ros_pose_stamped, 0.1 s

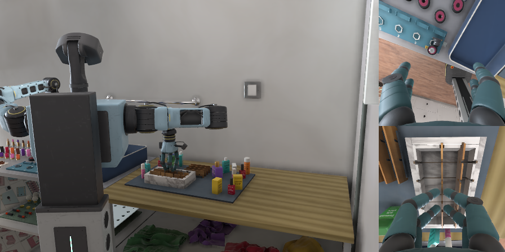R 376 -296 74, 1 0 -100, -91 42 -1, 6, tips 19 -11 130, 19 11 131, -19 11 131, -19 -11 130. L 508 286 254, 0 0 -100, 0 -100 0, 112, tips 19 66 131, 19 -66 131, -19 -66 131, -19 66 131. Base. Camera -1180 -402 599, 98 1 -20, 0 -100 -2
right_pose: {position: {x: 0.3763, y: -0.2958, z: 0.0741}, orientation: {x: -0.538, y: 0.843, z: -0.002, w: 0.002}}
right_gripper: {position: 0.0057}
right_thumb: {thumb_x: 0.0186, thumb_y: -0.0110, thumb_z: 0.1305}
right_index: {index_x: 0.0186, index_y: 0.0109, index_z: 0.1307}
right_middle: {middle_x: -0.0186, middle_y: 0.0108, middle_z: 0.1306}
right_ring: {ring_x: -0.0186, ring_y: -0.0109, ring_z: 0.1305}
left_pose: {position: {x: 0.5085, y: 0.2856, z: 0.2538}, orientation: {x: 1.000, y: 0.000, z: -0.001, w: 0.000}}
left_gripper: {position: 0.1117}
left_thumb: {thumb_x: 0.0186, thumb_y: 0.0661, thumb_z: 0.1310}
left_index: {index_x: 0.0186, index_y: -0.0661, index_z: 0.1310}
left_middle: {middle_x: -0.0186, middle_y: -0.0661, middle_z: 0.1310}
left_ring: {ring_x: -0.0186, ring_y: 0.0661, ring_z: 0.1310}
base: {forward: 0.0000, left: 0.0000, turn_left: 0.000}

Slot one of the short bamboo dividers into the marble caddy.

right_pose: {position: {x: 0.3866, y: -0.3179, z: 0.0906}, orientation: {x: -0.538, y: 0.843, z: -0.002, w: 0.002}}
right_gripper: {position: 0.0091}
right_thumb: {thumb_x: 0.0186, thumb_y: -0.0125, thumb_z: 0.1312}
right_index: {index_x: 0.0186, index_y: 0.0129, index_z: 0.1307}
right_middle: {middle_x: -0.0186, middle_y: 0.0125, middle_z: 0.1315}
right_ring: {ring_x: -0.0186, ring_y: -0.0125, ring_z: 0.1313}
left_pose: {position: {x: 0.5084, y: 0.2856, z: 0.2539}, orientation: {x: 1.000, y: 0.000, z: -0.001, w: 0.000}}
base: {forward: -0.0001, left: -0.0001, turn_left: 0.000}
